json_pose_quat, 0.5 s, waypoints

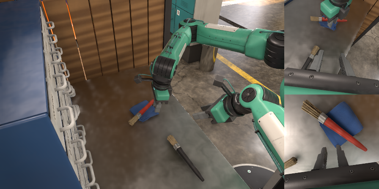R 515 -381 65, 8 -10 -99, -25 -97 8, 24. L 431 -206 160, 27 -65 -71, -92 -39 0, 40. Camera 796 188 673, -27 -71 -65, -92 38 -3
{"right": {"position": [0.515, -0.381, 0.065], "rotation": [0.044, 0.990, -0.124, 0.048], "gripper": 0.024}, "left": {"position": [0.431, -0.206, 0.160], "rotation": [0.212, 0.768, -0.512, 0.320], "gripper": 0.040}}

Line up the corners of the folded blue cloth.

{"right": {"position": [0.502, -0.392, 0.047], "rotation": [-0.104, 0.923, -0.364, 0.064]}, "left": {"position": [0.431, -0.205, 0.160]}}
